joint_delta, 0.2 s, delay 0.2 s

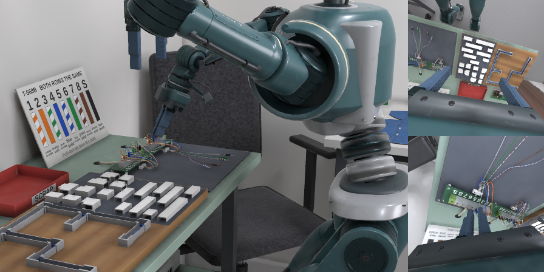R joints 88 51 -102 110 -106 54 -158, 494 -156 859, 32 28 -90, -66 75 -1, 11. L joints 132 50 -99 113 -56 101 -116, 354 200 1126, 0 0 -100, 0 100 0, 110. Torso joints 350. Base. Camera -212 1418 1376, 33 -90 -29, -94 -35 1

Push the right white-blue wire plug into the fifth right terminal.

R558430489467599643603500 L500500500499501501500500 T499 B500500500
